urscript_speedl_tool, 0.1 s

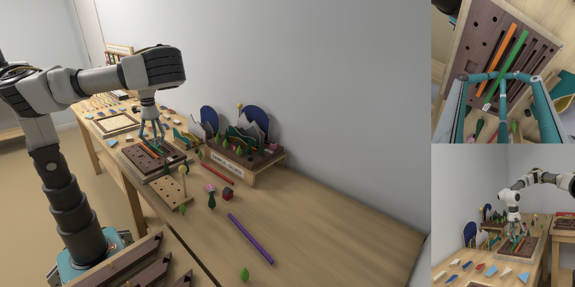R -288 501 890, 2 100 -2, 78 0 63, 5, tips 0 -16 199, 5 2 198, -4 2 198. Base. Camera 554, -1 48 88, 100 2 0

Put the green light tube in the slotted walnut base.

speedl(in_tool([-0.010, -0.006, 0.017, 0.00, 0.10, 0.00]), a=5)
rq_move(246)
set_thumb([0.000, 0.000, 0.000])
set_index([0.000, 0.000, 0.000])
set_middle([0.000, 0.000, 0.000])
set_base([0.000, 0.000, 0.00])
